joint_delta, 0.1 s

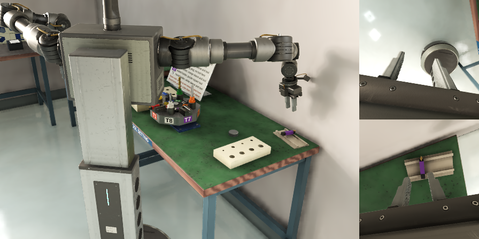R joints 106 81 -125 73 -67 -2 140, 392 -745 157, 8 -17 -98, -84 -55 3, 34. L joints 114 58 -121 118 -75 6 -34, 440 399 232, 0 0 -100, -3 -100 0, 58. Torso joints 813. Base. Camera -1269 -469 889, 88 14 -45, 16 -99 0

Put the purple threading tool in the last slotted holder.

R341472544442614525543500 L499499499499502499499500 T501
